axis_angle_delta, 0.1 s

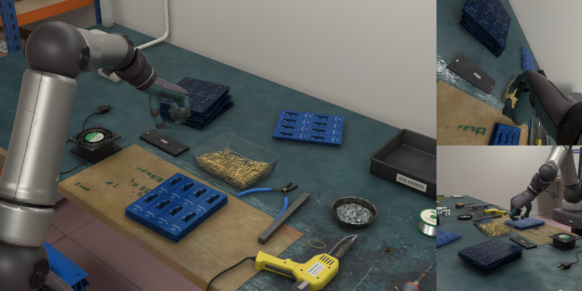R 600 183 83, -12 -37 -92, 99 -11 -9, 4, tips 17 33 106, 18 61 108, 6 43 75, -10 40 66, -21 39 59. Base. Camera -263 -746 821, 63 57 -53, 67 -74 -1

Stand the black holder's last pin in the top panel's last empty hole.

position: 0.9 1.3 0.4; rotation: 0.10 -0.97 -0.20 6.0; gripper: 0.4; thumb: 0.0 -0.1 -0.1; index: 0.0 0.0 0.0; middle: 0.0 0.0 -0.1; ring: 0.0 0.0 0.0; little: 0.0 -0.1 0.0
base: 0.0 0.0 0.0
